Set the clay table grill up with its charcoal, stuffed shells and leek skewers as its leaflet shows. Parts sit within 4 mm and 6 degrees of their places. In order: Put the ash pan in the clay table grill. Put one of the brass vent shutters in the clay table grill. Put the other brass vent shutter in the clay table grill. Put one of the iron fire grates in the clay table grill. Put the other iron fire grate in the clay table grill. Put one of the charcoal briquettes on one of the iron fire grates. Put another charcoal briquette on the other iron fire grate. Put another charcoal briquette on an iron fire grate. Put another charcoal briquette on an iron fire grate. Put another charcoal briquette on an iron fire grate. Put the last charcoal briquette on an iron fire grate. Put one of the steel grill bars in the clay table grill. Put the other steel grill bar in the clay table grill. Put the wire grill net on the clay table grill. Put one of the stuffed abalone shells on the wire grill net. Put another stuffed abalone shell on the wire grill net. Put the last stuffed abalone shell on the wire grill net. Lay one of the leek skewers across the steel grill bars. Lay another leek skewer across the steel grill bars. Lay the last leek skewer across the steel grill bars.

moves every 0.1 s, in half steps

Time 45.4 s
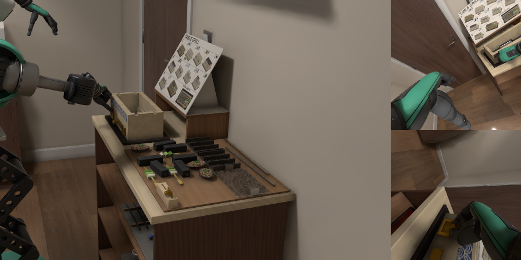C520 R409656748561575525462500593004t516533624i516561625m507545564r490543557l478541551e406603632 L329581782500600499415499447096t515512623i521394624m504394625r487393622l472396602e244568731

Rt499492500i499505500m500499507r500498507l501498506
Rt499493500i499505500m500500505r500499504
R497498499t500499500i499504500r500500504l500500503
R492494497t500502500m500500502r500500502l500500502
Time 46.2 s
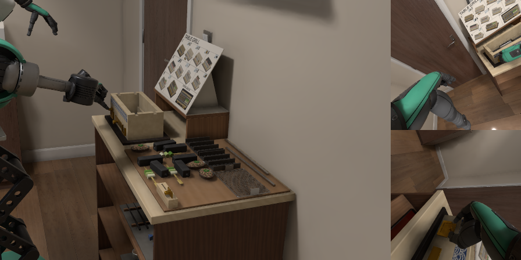C520 R405652744561575526462499593012t515528624i515567625m507543572r490541565l478539559e409602629 L329581782500600499415499447096t515512623i521394624m504394625r487393622l472396602e244568731

R522484409498500501500r500499501
R540492391i500499500m500500501e557490400
R553500380496500501500e553486386
R556500376e544486379
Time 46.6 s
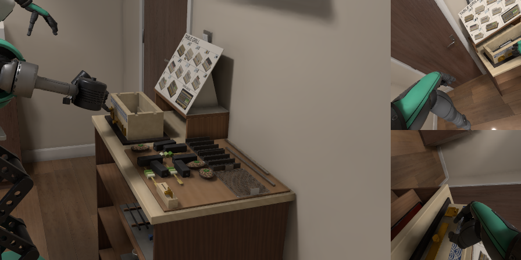C520 R411649724561575525462500592011t515528624i515566625m506543574r490540566l478539559e420600610 L329580782500600499415499448096t515512623i521394624m504394625r487393622l472396602e244568731

R556502376e534486376
R556502376496502501500e523482374
R556504376e512478374
R556502376496500501500
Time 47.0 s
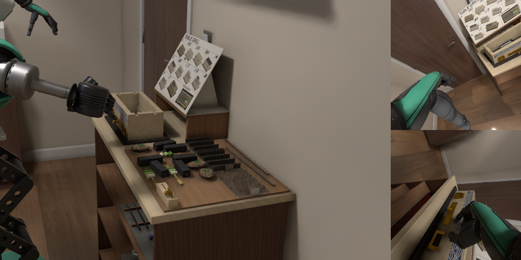C520 R422649699561576524462501593011t515528624i515566625m507543574r490540566l478539559e425597585 L329580782500600499415499447096t515512623i521394624m504394625r487393622l472396602e244568731

R556502376
R556502376496500501500
R554502377
R555502379496500501500
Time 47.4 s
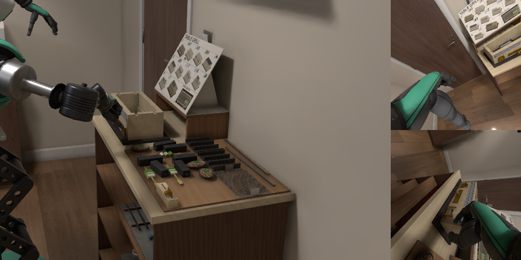C520 R433650675560576523462502592011t515528624i515566625m507543574r490540566l478539559e421592560 L329581782500600499415499447096t515512623i521394624m504394625r487393622l472396602e244568731

R557502378
R556502376496502500500
R556502376
R554502377496500501500
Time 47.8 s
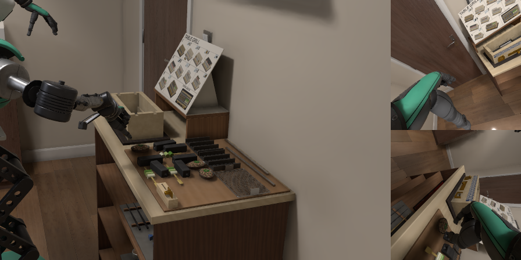C520 R442650654560577522462504593011t515528624i515566625m507543574r490540566l478539559e411585540 L329581782500600499415499447096t515512623i521394624m504394625r487393622l472396602e244568731

R556502376
R557500378
R557502378498500501500
R557502378
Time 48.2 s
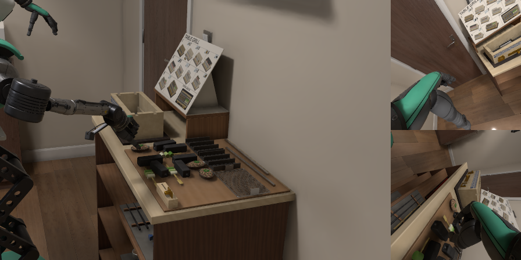C520 R455650627559578521462504592011t515528624i515566625m507543574r490540566l478539559e397582527 L329581782500600499415499447096t515512623i521394624m504394625r487393622l472396602e244568731

R557502378496500501500
R555500379e457500474 Le500498500
R555500379
R555500379497500499500
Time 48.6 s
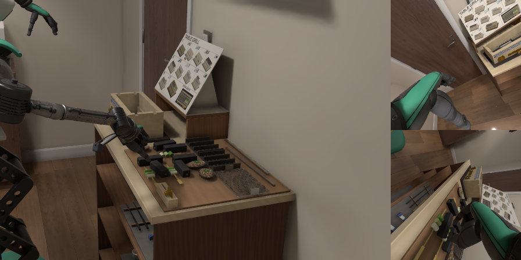C520 R466650603559578520462505592011t515528624i515566625m507543574r490540566l478539559e389581522 L329581782500600499415499448096t515512623i521394624m504394625r487393622l472396602e244568731

R555502379
R555502379
R554502381496500501500
R552502387
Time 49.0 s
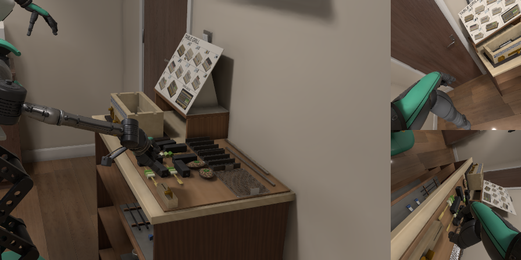C520 R475651581559578519462506592011t515528624i515566625m507543574r490540566l478539559e387581521 L329581782500600499415499447096t515512623i521394624m504394625r487393622l472396602e244568731

R544500405
R530502430
R519500460
hold
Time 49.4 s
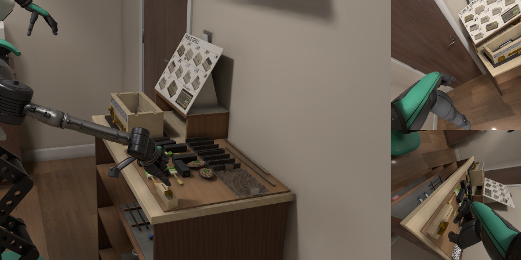C520 R483651563558579519461507592011t515528624i515566625m507543574r490540566l478539559e390581523 L329580782500600499415499447096t515512623i521394624m504394625r487393622l472396602e244568731

hold
hold
R500500500
R500502500
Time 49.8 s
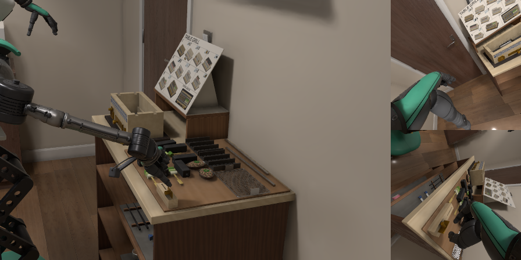C520 R484651563559579518461507592011t515528624i515566625m507543574r490540566l478539559e390581523 L329581782500600499415499447096t515512623i521394624m504394625r487393622l472396602e244568731

R500510500
R500520500
R499534498
R499544498501498502500
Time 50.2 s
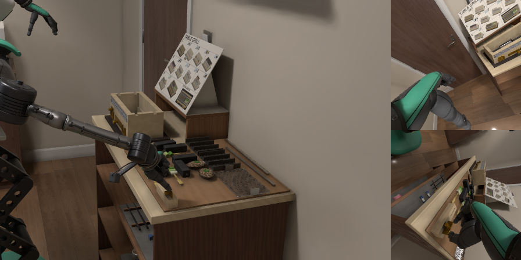C520 R484656563558579518461507592011t515528624i515566625m507543574r490540566l478539559e392582523 L329581782500600499415499447096t515512623i521394624m504394625r487393622l472396602e244568731

R499538498
R500524500
hold
hold
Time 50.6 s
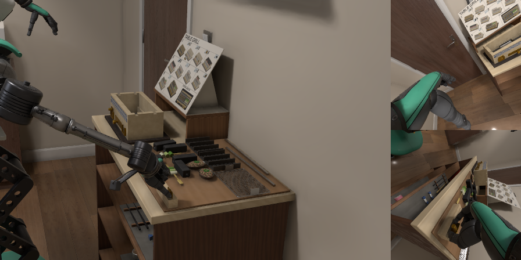C520 R484660563558579519461507592011t515528624i515565625m507543574r490540566l478539559e394582525 L329581782500600499415499447096t515512623i521394624m504394625r487393622l472396602e244568731

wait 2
Rt500501500i500497500
Rt500504500i500495500
Ri501495500
Rt500503501i501494500
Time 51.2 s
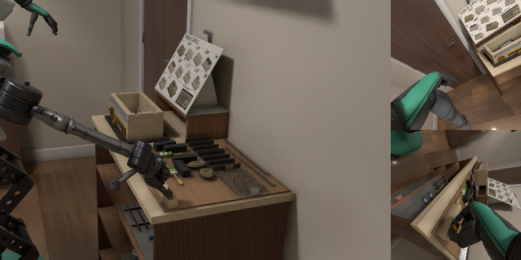C520 R484660563558579519461507592007t515531624i515562626m507543574r490540566l478539559e394582525 L329581782500600499415499447096t515512623i521394624m504394625r487393622l472396602e244568731

Rt500503500i501494500
Rt500504500i501494500
R500502500t500505500i501493500
Rt500502500i500498499
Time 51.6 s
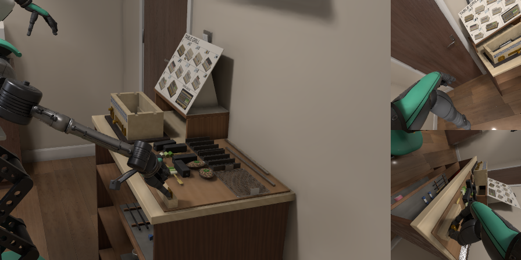C520 R483660563558579519461507592001t515533625i516557627m507543574r490540566l478539559e394582525 L329581782500600499415499447096t515512623i521394624m504394625r487393622l472396602e244568731

Rt500505498i501493497
Rt501510496i502487494m500500497r500500498l501500498
R502500499t502513495i503486494r500500497
R501494497t502515495i503486493m500500497r500500497l501500497
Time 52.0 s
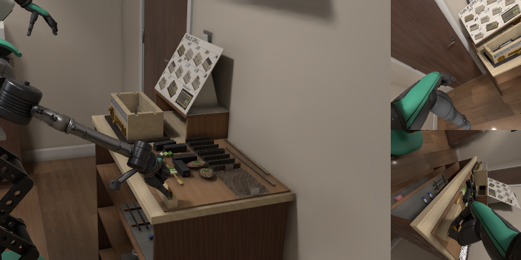C520 R484660563558579519461507592000t515534624i516555626m507543572r490540564l479539558e394582525 L329581782500600499415499447096t515512623i521394624m504394625r487393622l472396602e244568731

R502484499t501512496i502488495m500500497r500500497
R500462500t501509498i501489496m500500497r500500497l501500498
R498442501t501507498i501490497m500500497r500500497l500500498
R496428506t501505499i501493498m500500497r500500497l500500498
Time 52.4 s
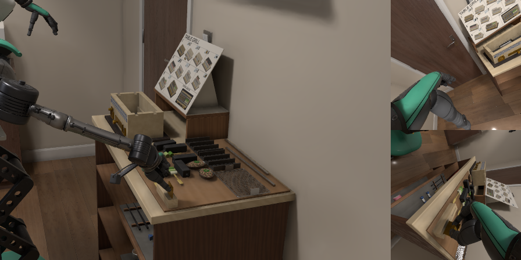C520 R484654563558579519461507592000t515534624i516556626m507544568r490540561l479540555e392581523 L330580782500600499415499447096t515512623i521394624m504394625r487393622l472396602e244568731

R494428517t501506498m500500497r500501498l500500498
R485442543498500501500t501508498i502491497m500500497r500501498l500501498e477500490
R476462570497500499500t501510497i502490496m500501498e479502491
R469478599497500497500t500506499i501493498r499501499l500501499e486502493
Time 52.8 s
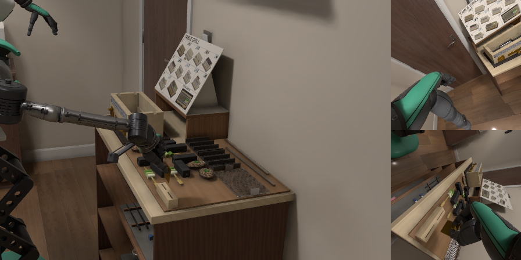C520 R481643570558580518461508592001t515534624i517555626m507544564r490541558l479540553e387581521 L329581782500600499415499447096t515512623i521394624m504394625r487393622l472396602e244568731

R462488614497500497500i500494498r499502499e497498497
R458496627495500498500e508498503
R455500630495500498500t501508498i501492497
R453502631494500496500t501509497i502491497
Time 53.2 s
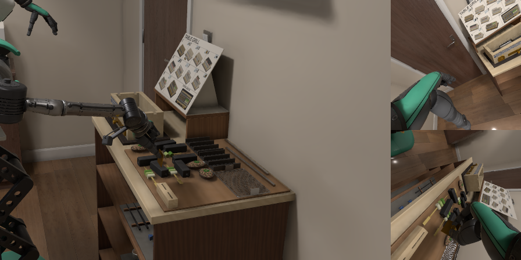C520 R473641594560579515461512591001t515534625i516556626m507545564r490542557l478541552e388581522 L329581782500600499415499447096t515512623i521394624m504394625r487393622l472396602e244568731

R453500629t501511496i502489496m500500499r500501499l500501499
R450496628497500497500t501512496i502488496
R447492627495500498500t501513496i502487495
R445488626494500496500i502486494
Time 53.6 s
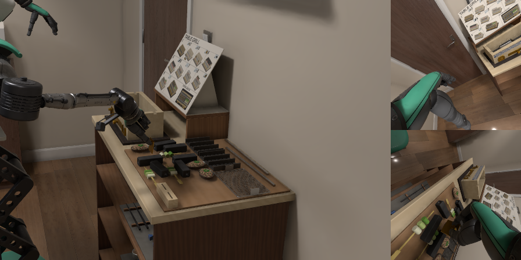C520 R463641620561578512462517591001t515534624i517555626m507545563r490543556l478542551e397581527 L329580782500600499415499447096t515512623i521394624m504394625r487393622l472396602e244568731

R442484624494500496500
R440482623t501514496e566498562
R439482621495500498500t501512496i502489496e571490575
R438484620494500496500t501511497i501491497e570490588 Le499496498
